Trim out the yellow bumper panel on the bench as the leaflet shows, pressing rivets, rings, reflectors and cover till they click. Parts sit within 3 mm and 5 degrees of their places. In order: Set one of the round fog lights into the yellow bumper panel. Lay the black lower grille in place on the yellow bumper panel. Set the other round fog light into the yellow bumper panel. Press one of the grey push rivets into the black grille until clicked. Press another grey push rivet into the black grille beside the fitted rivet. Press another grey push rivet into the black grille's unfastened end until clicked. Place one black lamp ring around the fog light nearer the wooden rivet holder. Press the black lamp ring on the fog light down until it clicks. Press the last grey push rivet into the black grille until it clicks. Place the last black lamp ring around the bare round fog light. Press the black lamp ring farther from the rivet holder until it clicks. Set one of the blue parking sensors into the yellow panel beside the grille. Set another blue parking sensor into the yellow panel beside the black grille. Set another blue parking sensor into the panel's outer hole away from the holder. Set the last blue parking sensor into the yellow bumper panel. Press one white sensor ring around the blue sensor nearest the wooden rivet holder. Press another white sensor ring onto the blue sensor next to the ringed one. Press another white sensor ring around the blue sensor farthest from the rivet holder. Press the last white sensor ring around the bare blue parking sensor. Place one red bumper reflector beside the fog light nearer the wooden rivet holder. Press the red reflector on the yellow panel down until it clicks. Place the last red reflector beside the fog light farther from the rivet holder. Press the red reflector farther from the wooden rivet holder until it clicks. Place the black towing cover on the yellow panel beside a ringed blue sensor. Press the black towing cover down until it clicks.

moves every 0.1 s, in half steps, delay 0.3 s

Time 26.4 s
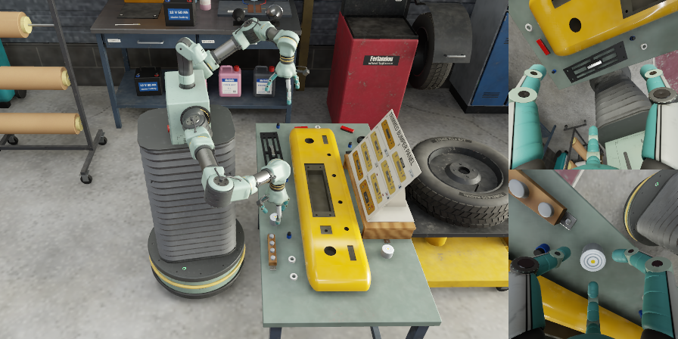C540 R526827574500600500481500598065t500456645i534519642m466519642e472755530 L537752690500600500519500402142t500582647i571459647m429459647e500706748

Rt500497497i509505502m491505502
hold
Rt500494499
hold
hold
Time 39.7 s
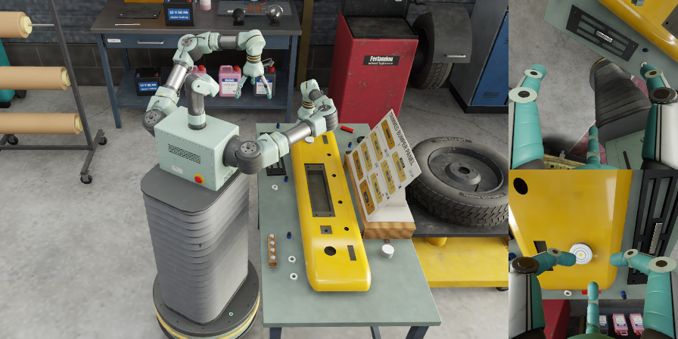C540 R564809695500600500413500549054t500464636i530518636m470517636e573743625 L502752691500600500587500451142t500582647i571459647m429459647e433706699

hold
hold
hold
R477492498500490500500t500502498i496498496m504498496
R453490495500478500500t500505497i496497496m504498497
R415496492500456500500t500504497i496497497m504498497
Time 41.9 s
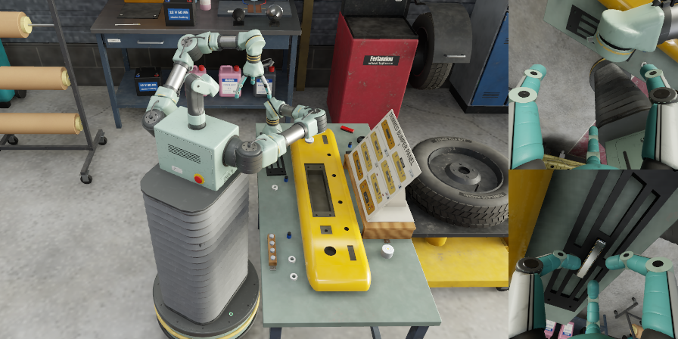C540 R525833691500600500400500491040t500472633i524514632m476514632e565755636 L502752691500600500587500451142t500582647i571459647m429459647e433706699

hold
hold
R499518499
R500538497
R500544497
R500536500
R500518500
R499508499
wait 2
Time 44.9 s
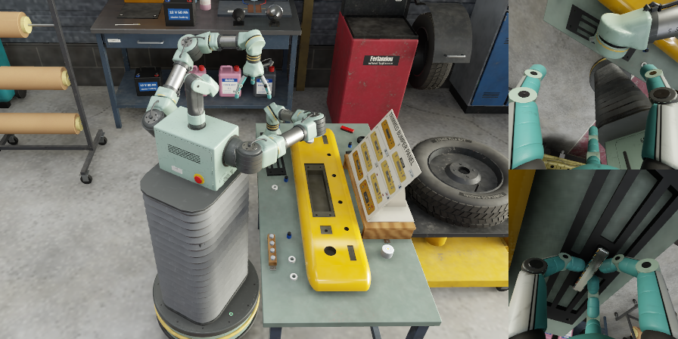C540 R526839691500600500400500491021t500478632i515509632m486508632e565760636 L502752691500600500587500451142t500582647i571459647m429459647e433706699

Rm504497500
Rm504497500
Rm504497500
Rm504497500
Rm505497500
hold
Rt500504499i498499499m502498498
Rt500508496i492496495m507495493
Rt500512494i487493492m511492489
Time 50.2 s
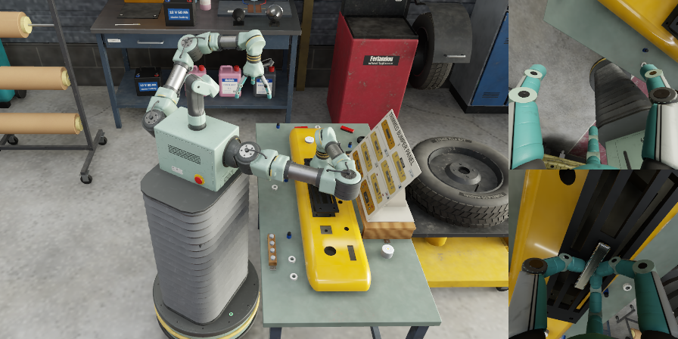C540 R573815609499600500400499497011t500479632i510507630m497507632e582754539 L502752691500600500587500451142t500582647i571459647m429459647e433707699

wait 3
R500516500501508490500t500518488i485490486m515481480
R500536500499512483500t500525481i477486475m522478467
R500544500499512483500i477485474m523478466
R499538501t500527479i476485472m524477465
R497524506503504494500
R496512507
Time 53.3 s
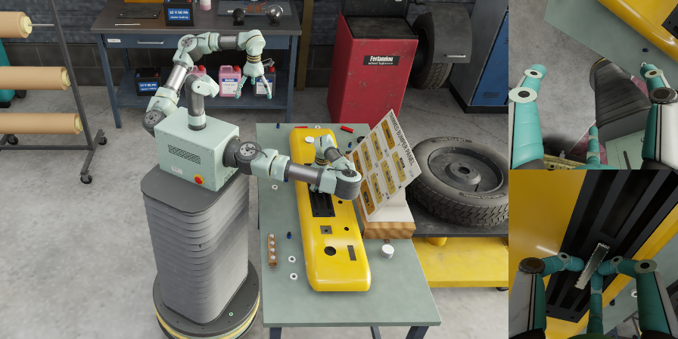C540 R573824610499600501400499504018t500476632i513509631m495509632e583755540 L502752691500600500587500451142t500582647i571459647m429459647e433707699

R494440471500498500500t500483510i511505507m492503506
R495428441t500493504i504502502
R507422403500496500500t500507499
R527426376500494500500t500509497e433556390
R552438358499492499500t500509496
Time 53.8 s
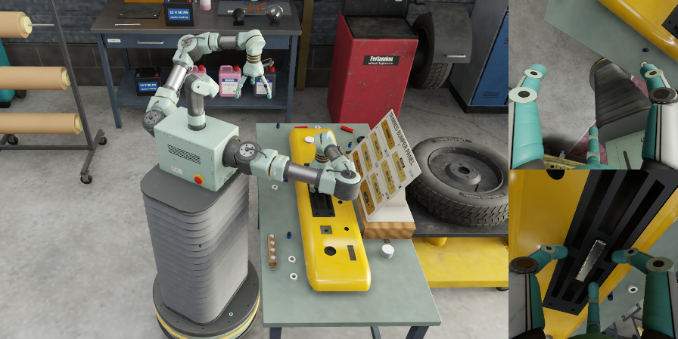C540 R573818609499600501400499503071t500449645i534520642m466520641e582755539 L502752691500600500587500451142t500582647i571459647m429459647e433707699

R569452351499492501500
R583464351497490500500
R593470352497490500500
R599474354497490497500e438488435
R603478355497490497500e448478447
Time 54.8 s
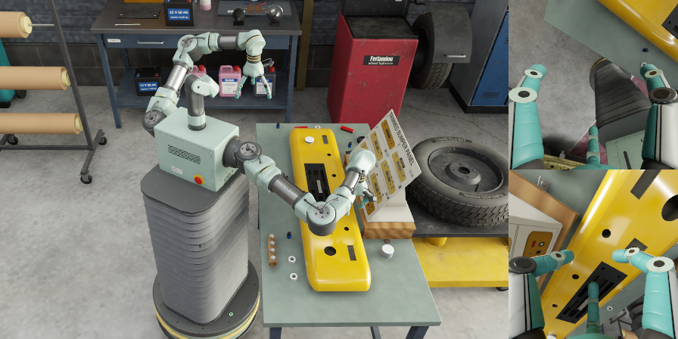C540 R600802559499600501400499493063t500460642i535520642m466520641e558762506 L502752691500600500587500451142t500582647i571459647m429459647e433707700

R633506397498492496500e551476545
R619538427e556492554
R593572461497494497500e555514556
R560600485
R532612497
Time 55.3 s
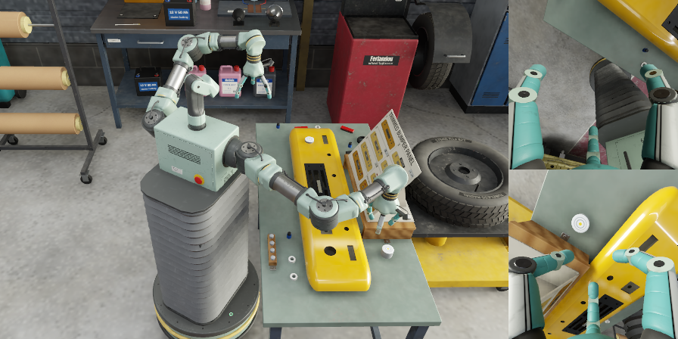C540 R624802536500600501401500487063t500460642i535520642m466520641e560756507 L502752691500600500587500451142t500582647i571459647m429459647e433707700

R511606500
R503590500
R497558500
R497530500
hold
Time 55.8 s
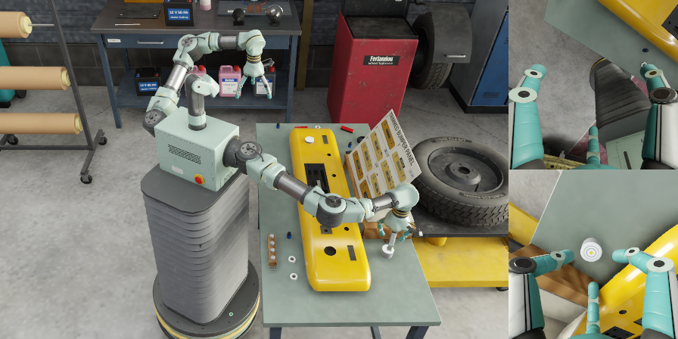C540 R635821533500600500401500485063t500460642i535520642m466520641e566760514 L502752691500600500587500451142t500582647i571459647m429459647e433707700

hold
hold
hold
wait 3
R499524501501500501500t500504496i496497494m504497494
R500548503t500505494
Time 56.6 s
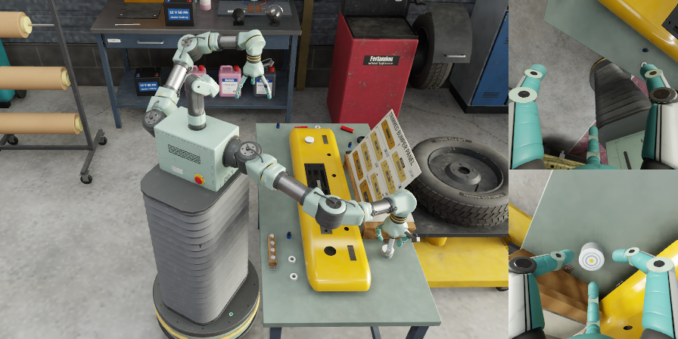C540 R635827533501600500401501485063t500460642i535520642m466520641e566762514 L502752691500600500587500451142t500582647i571459647m429459647e433707700

R500554503i496497494m504497494
R500542503i496498495m504498495
R500522500t500501499i496498497m504498497e503512508
Rt500501499i496498498m504498498
Rt500502497i496498499m504498499
R496498499t500503498i495497500m505497500
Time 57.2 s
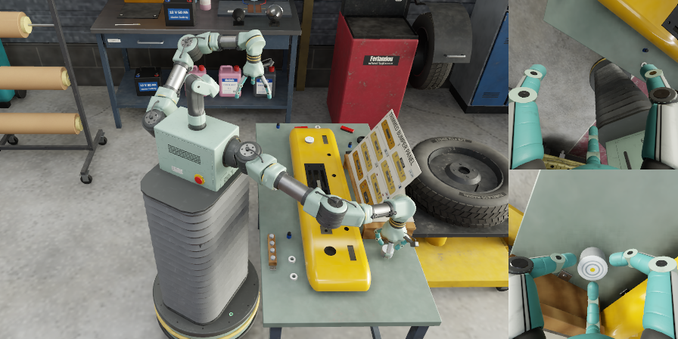C540 R635834533500600500401500485052t500465636i529516635m471516635e567764515 L502752691500600500587500451142t500582647i571459647m429459647e433707700

Rt500504498i495497500
Rt500504499i500500499m499500500
Rt500504499i500501499
Rt500504498i490495495m510495495
R497496500t500510496i481490489m519490489
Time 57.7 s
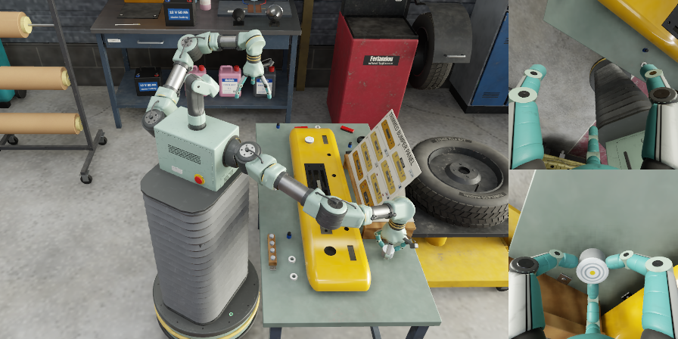C540 R635835533500600500401500485042t500468633i525513633m476514633e567765516 L502752691500600500587500451142t500582647i571459647m429459647e433706700

Rt500515492i476486483m525487483
Ri477488485m523488485
hold
Rm522489485
hold
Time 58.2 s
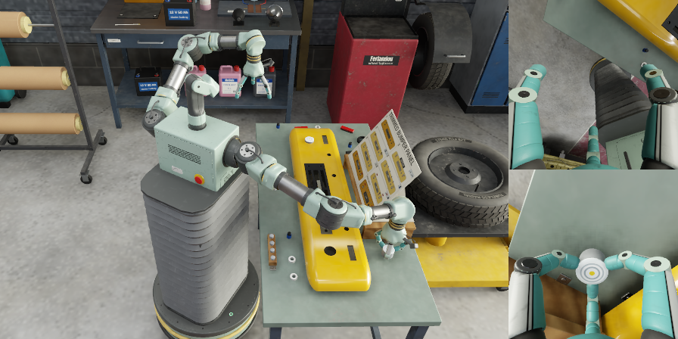C540 R635836533500600500401500485039t500470633i523512632m477512632e567765516 L502752691500600500587500451142t500582647i571459647m429459647e433707700

hold
R497490500
R497484500
R496466499
R490446499
R471418496
R449394491e463478458
R412386484e433482433
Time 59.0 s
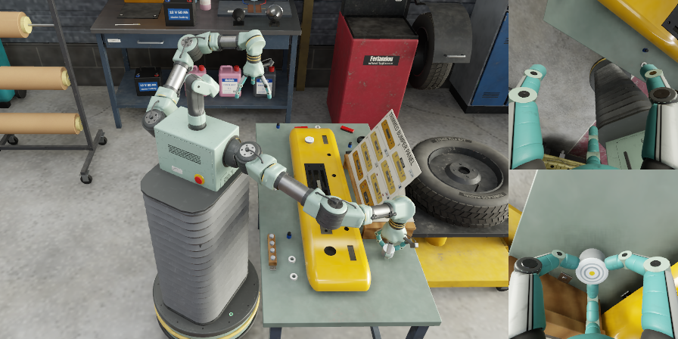C540 R635834534500600500401500485039t500471632i523513632m477512632e567764515 L502752691500600500587500451142t500582647i571459647m429459647e433707700

R379388478
R349406473
R330426469
R319450470e365492417
R316468470e357504425
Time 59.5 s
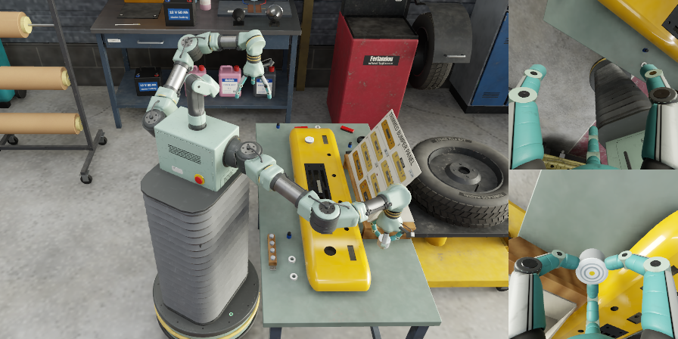C540 R625817532500600500401500485039t500471632i523513632m477512632e559761506 L502752691500600500587500451142t500582647i571459647m429459647e433707700

R325488472e360516439
R345502474
R377518480
R412526487
R446522494
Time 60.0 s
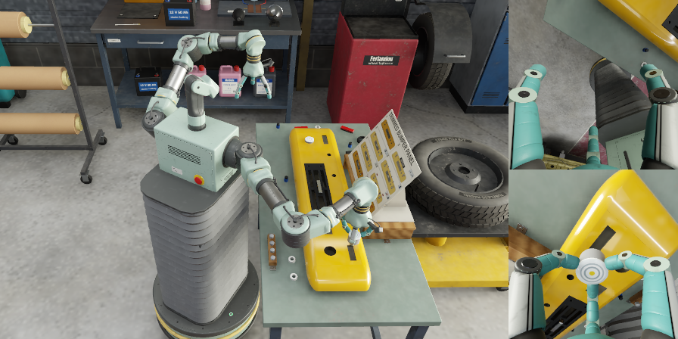C540 R593807526501600500401501485039t500471632i523513632m477512632e533760490 L502752691500600500587500451142t500582647i571459647m429459647e433707699

hold
R487504499501500501500
hold
hold
hold
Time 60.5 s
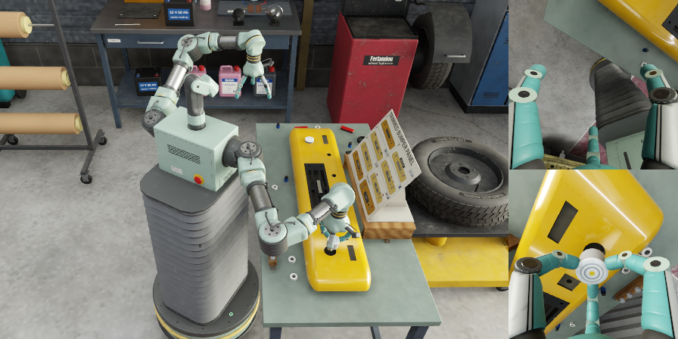C540 R576811523500600500401500485039t500471632i523513632m477512632e518763485 L502752691500600500587500451142t500582647i571459647m429459647e433707700

Ri478489486m523490485
hold
hold
R497514500
R496528499499500499500
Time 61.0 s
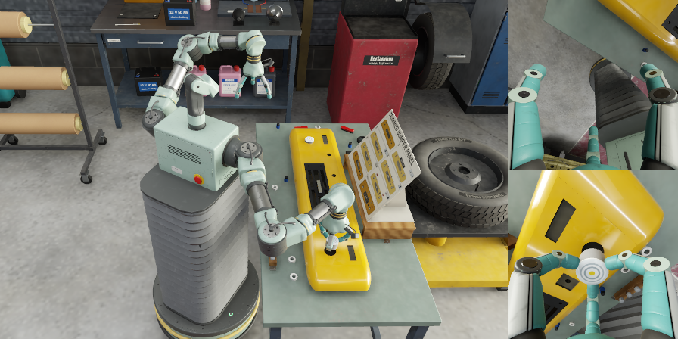C540 R576811523500600500401500485039t500471632i523513632m477513632e517763485 L502752691500600500587500451142t500582647i571459647m429459647e433707700

R496538499
R496534499
R497530500
R497524500
hold
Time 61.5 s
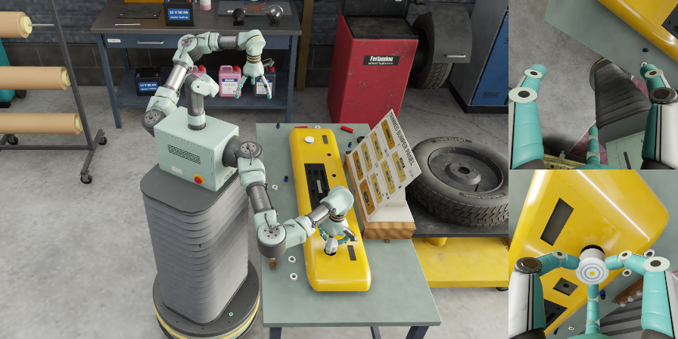C540 R576815523500600500401500485039t500471632i523513632m477513632e517765485 L502752691500600500587500451142t500582647i571459647m429459647e433707700

hold
R497500500
hold
hold
R497504500e501512501
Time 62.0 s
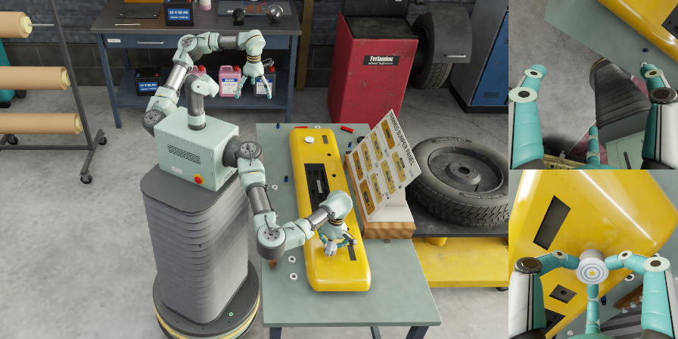C540 R576820523500600500401500485039t500471632i523513632m477513632e516768486 L502752691500600500587500451142t500582647i571459647m429459647e433707700

R497512500
R499520499
R497522497
hold
hold
R497500500
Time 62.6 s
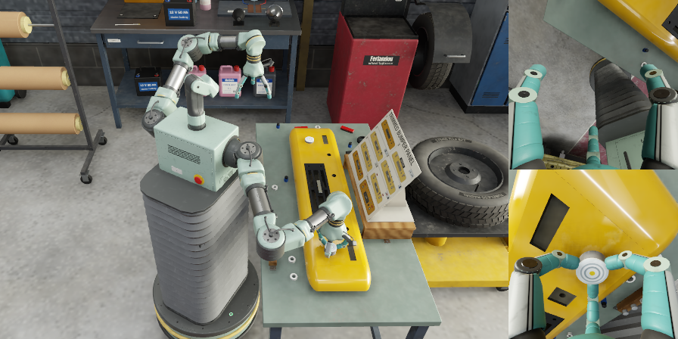C540 R576822523500600500401500485039t500471632i523513632m477513632e516770486 L502752691500600500587500451142t500582647i571459647m429459647e433707700

R497498500
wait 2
Rt500508496i487494494m513495494 L492508512500510500500t500492500i493504500m507504500
R497492500t500499500i499500500m501500500 L485522525500520500500t500488500i489506500m511506500
R497478500t500498500i501501500m499501500 L478548542500534500500t500489500i490506500m510506500
R497458503t500497500i502501500m498501500 L471572555500544500500t500491500i491505500m509505500
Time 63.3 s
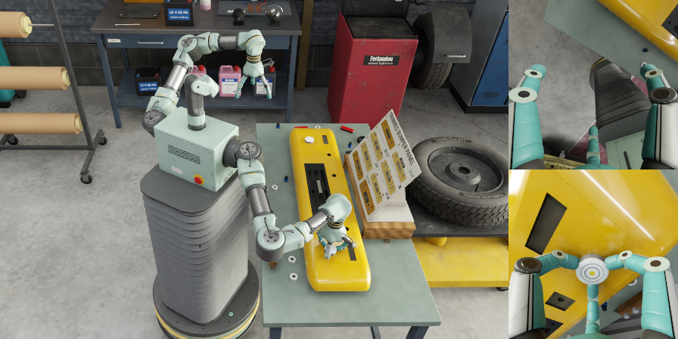C540 R576824523500600500401500485039t500471632i523513632m477513632e516771486 L502752691500600500587500451142t500582647i571459647m429459647e433707700

R498434511t500497501i502501499m497501499 L469602564500552500500t500494500i490506500m510506500
R498416526t500495503i505503503m494503503e527460500 L468624568500554500500t500495500i490506500m510506500
R496420548t500497504 L470642565500552500500t500495500i491506500m509505500
R499434567i504503503m496503503 L474648555499546499500t500493500i490506500m510506500
R499460569t500500501 L479642541501534499500t500492500i490506500m510506500
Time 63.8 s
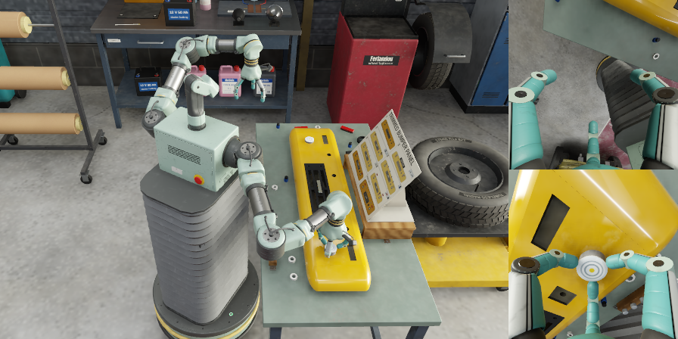C540 R576819523500600500401500485044t500468633i526514633m475514632e516768486 L499761698500600500575500434116t500567647i557467647m443467647e429712704

R498482561 L484626526501524499500t500492500i490505500m510506500
R498494541 L489600515501514499500t500492500i490506496m510506496
L493574507t500492499i490506491m510506491
L496546502t500491500i490506488m510506488
Lt500490498i490506489m510506489
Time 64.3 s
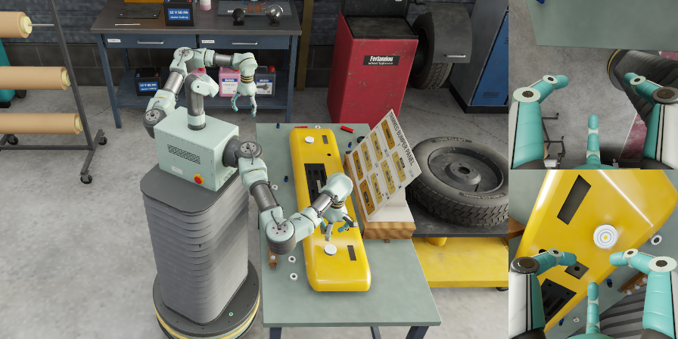C540 R576808534500600500401500485054t500465636i530517636m470517636e525763487 L494788708500600500554500416087t500557647i542476647m458476647e424728713

Lt500488493i490505493m510505493
Lt500488489i496502497m504502497
Lt500488488i497501499m503502499
Lt500489492i497502500m503502500
Lt500492496
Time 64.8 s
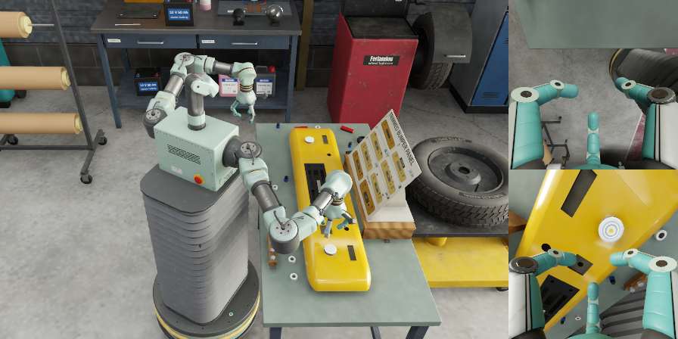C540 R575808537500600500401500485054t500465636i530517636m470517636e527764488 L494798709500600500551500414053t500542645i527485634m474485634e423734715

Lt500496501i499501500m501500500
L496496499t500500501i493504496m508504496
L493494499t500505501i499500500m501500500
Lt500497498
Lm497499502
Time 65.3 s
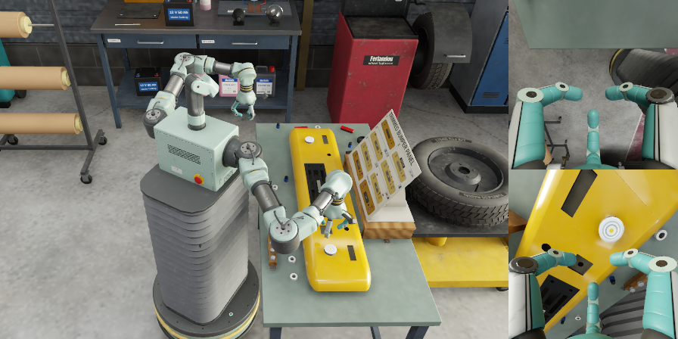C540 R575808537500600500401500485054t500465636i530517636m470517636e527764488 L494799709500600500551500414036t500527633i522487633m478487633e423735715

Lt500495499i502499501m498499501
hold
hold
B500500499
B500501496
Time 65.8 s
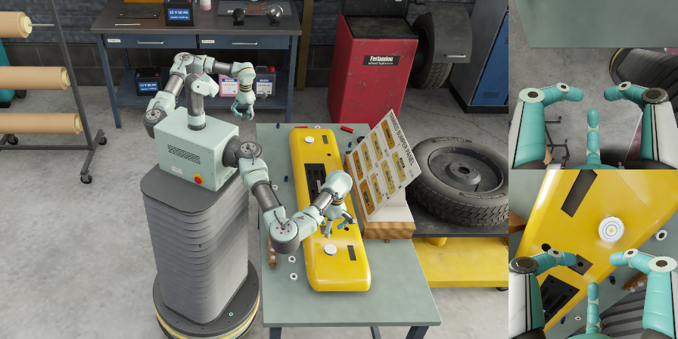C540 R575808537500600500401500485054t500465636i530517636m470517636e527764488 L493798709500600500551500414034t500525633i521487633m479488633e423734715

B500502490
B500503484
B500504479
B500505474
B500505468
B500506462
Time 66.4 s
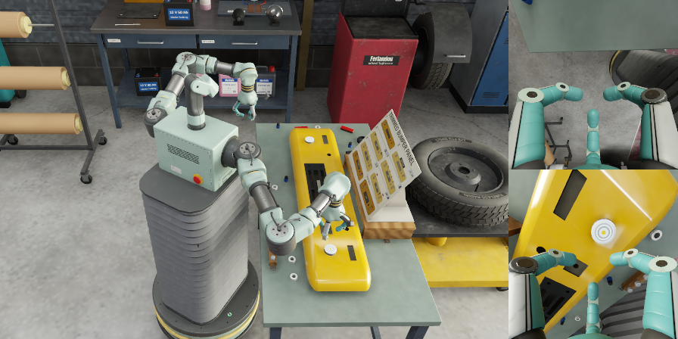C540 R573808533500600500401500488054t500465636i530517636m470517636e524764486 L496798708500600500549500413034t500525633i522487633m479488633e425734715

L499498499 B500507458
B500509453
B500509448
B500510443
B500510439
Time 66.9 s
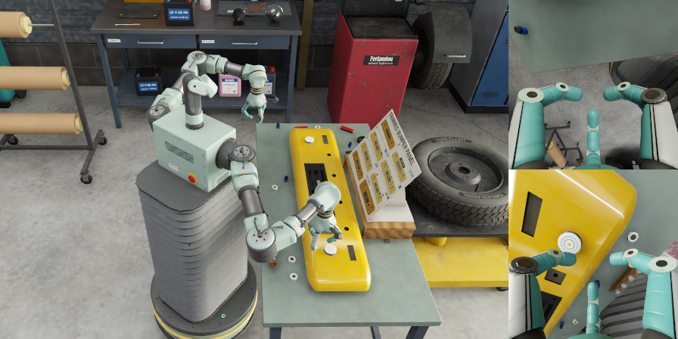C540 R562808520500600500400500501054t500465636i530517636m470517636e509764480 L508798702500600500538500407034t500525633i522487633m479488633e437734718

B500512435
B501512431
B501513427
B501513424
B500514421
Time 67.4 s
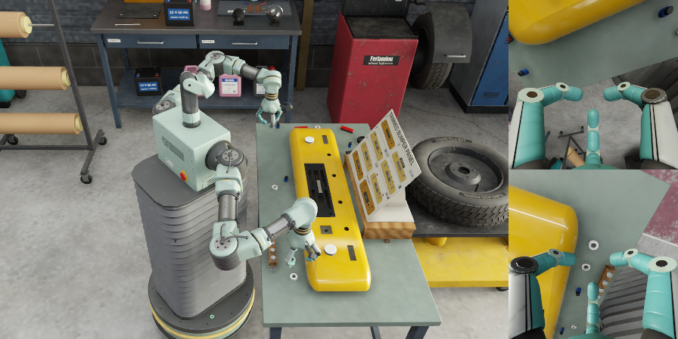C540 R540809500500600500402500521054t500465636i530517636m470517636e481764472 L525798690500600500518500402034t500525633i522487633m479488633e458734720

B500514418
B500515415
B501515412
B501516410
B501516409
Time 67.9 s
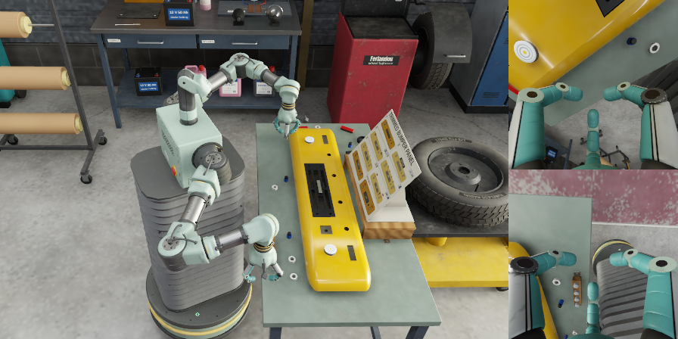C540 R507808482500600500412500547054t500465636i530517636m470517636e443764471 L542798669500600500491500400034t500525633i522487633m479488633e486734716

R499498501 B501516408
B501516407
B501517406
B501517405
B501517405
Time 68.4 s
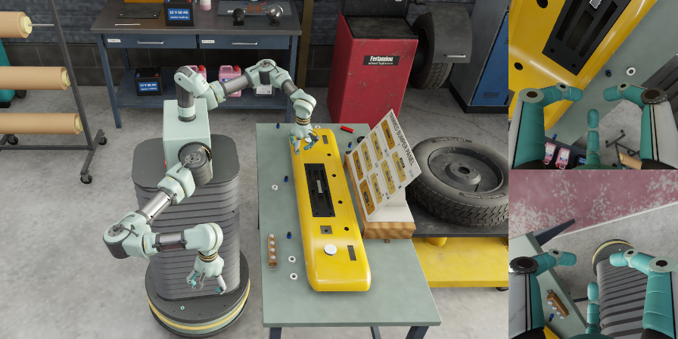C540 R463808473500600500430500572054t500465636i530517636m470517636e399764482 L555798640500600500460500408034t500525633i522487633m479488633e516734703

B501516405
B500516406
B501516407
B501516409
B501516410
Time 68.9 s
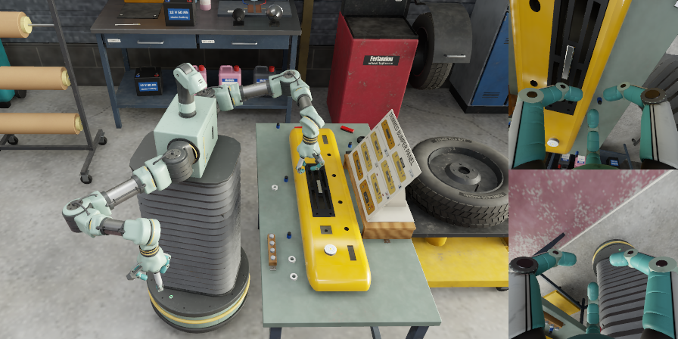C540 R417808479500600500457500590054t500465636i530517636m470517636e360764508 L558798607500600500433500426034t500525633i522487633m479488633e541734679

B500515412
B500515414
B501515417
B501514419
B501514422
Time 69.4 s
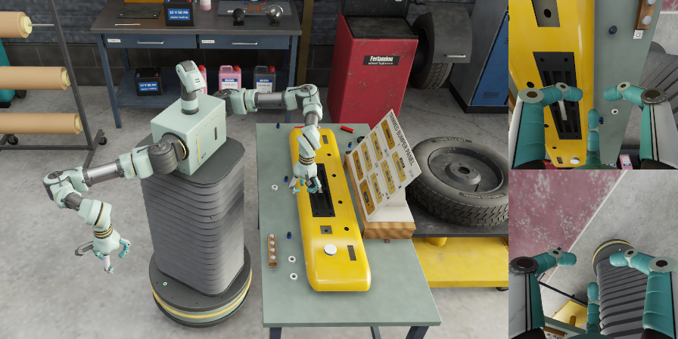C540 R377808498500600500487500599054t500465636i530517636m470517636e331764544 L551798576500600500413500450034t500525633i522487633m479488633e557734650

B500513425
B500513429
B500511433
B501511438
B501510442
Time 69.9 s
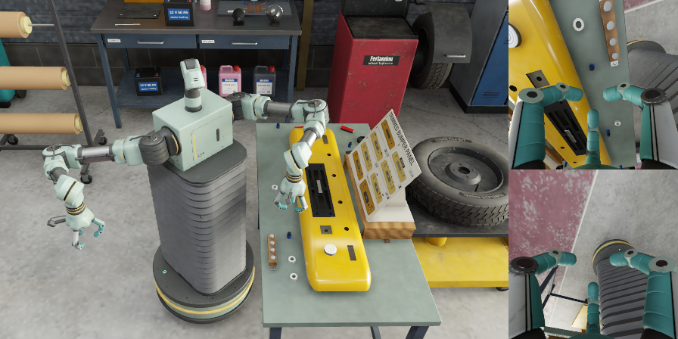C540 R349809524500600500515500599054t500465636i530517636m470517636e317764581 L538798552500600500403500476034t500525633i522487633m479488633e563734621

B500510446
B500508451
B500508456
B500507461
B500506466
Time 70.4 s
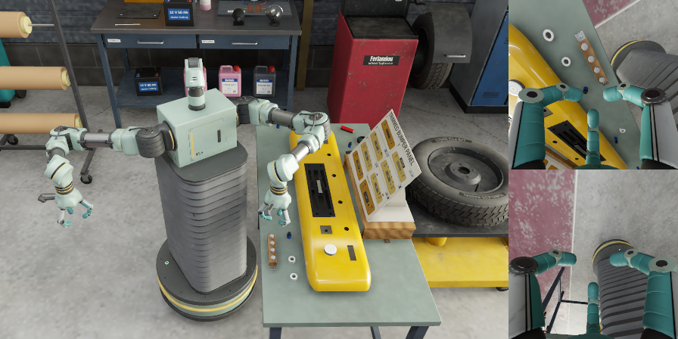C540 R333809548500600500535500594054t500465636i530517636m470517636e313764612 L523798537500600500400500496034t500525633i522487633m479488633e562734598

B500505471
B500504476
B500503482
B500502488
B500501493
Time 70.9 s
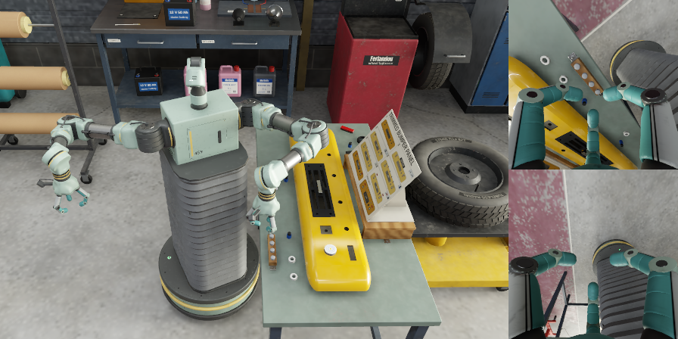C540 R325809564500600500546500589054t500465636i530517636m470517636e314764631 L513798530500600500400500509034t500525633i522487633m479488633e559734585

hold
hold
hold
L513508498500510500500
L522522493500520500500
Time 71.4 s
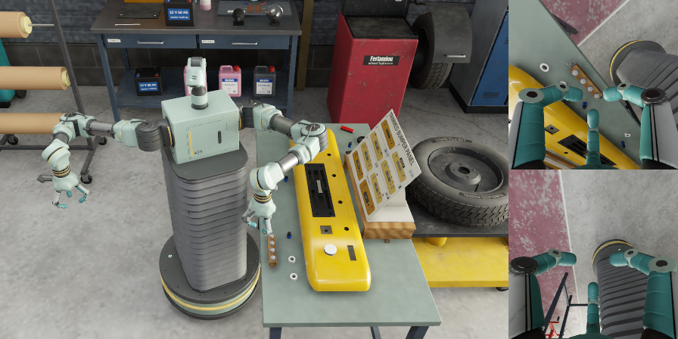C540 R324809568500600500549500587054t500465636i530517636m470517636e315764637 L510798528500600500401500512034t500525633i522487633m479488633e558734580

L536544487500532500500
L544566481500540500500
L551594479500544500500
L551614479500546500500
L543616483500538500500
L532608489500528500500
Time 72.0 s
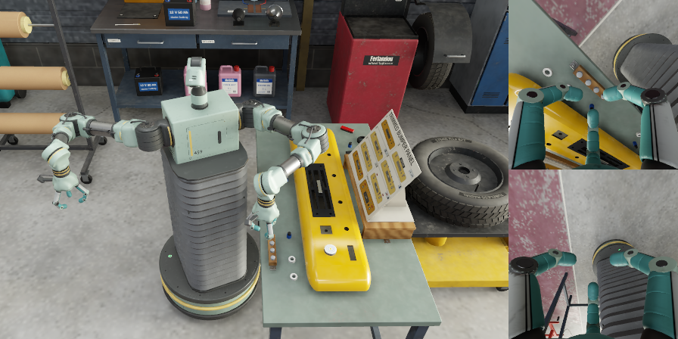C540 R324809568500600500549500587054t500465636i530517636m470517636e315764637 L514803526500600500403500524034t500525633i522487633m479488633e559737581

L520586494499518501500
L510566498
L504540501
L503522503
hold
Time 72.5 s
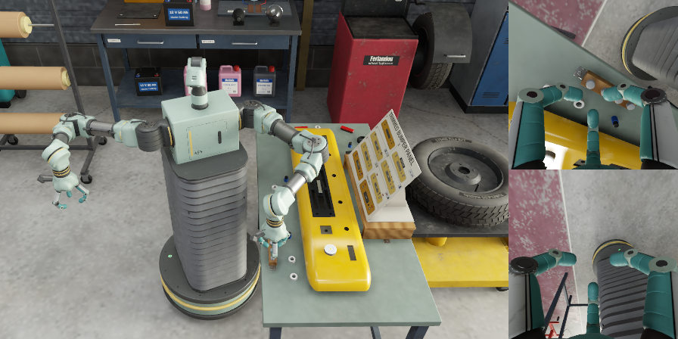C540 R324808568500600500549500587054t500465636i530517636m470517636e315764637 L522824523500600501411500546034t500525633i522487633m479487633e560749580

hold
hold
hold
hold
hold
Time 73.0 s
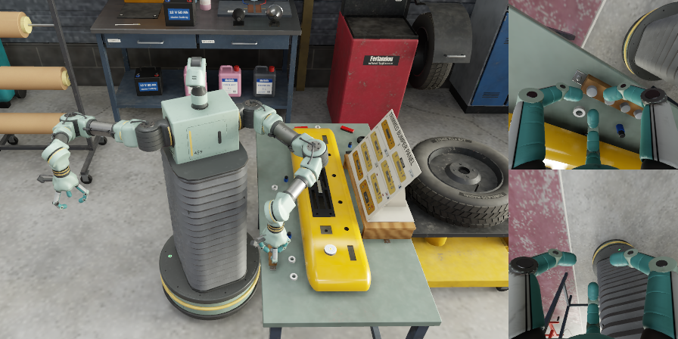C540 R324809568500600500549500587054t500465636i530517636m470517636e315764637 L522830522499600500412499548034t500525633i522487633m479487633e560753580

hold
L503514500500500497500t500495500i496503500m504503500
L503530497
L503536497i496503500m504503500
L501528499t500497500i495503500m505502500
Lt500497500i495502500m505502500
L500504503t500497500i495502500m505502500
L500500503t500496500i495503500m505503500
Lt500496500i495503500m504503500
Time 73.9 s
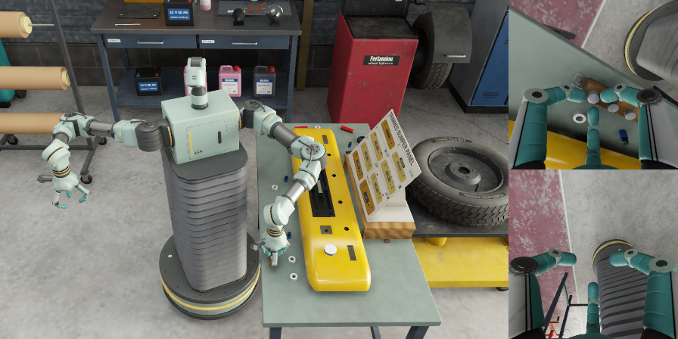C540 R324809568500600500549500587054t500465636i530517636m470517636e315764637 L523834522501600500412500548023t500520633i517490633m483490633e559755579

Lt500498500i500501500m502502500
Lt500493494i489506491m511506491
Lt500485488i480512480m520512480
Lt500479482i473515471m526515471
Lt500480484i474515472
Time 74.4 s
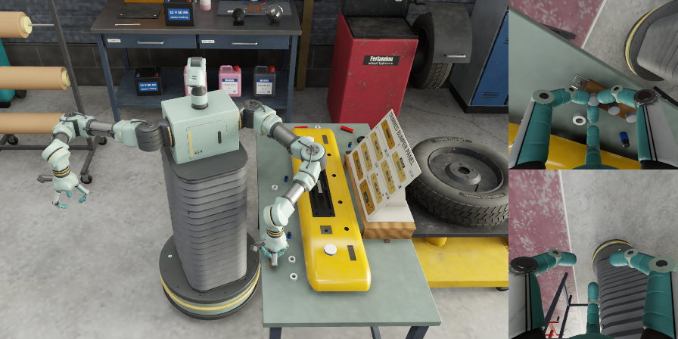C540 R324809568500600500549500587054t500465636i530517636m470517636e315764637 L523835522501600500412501548014t500516633i512493634m488493634e559756579

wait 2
L500492503
L500486503
L500478503
L501472501
L501464501
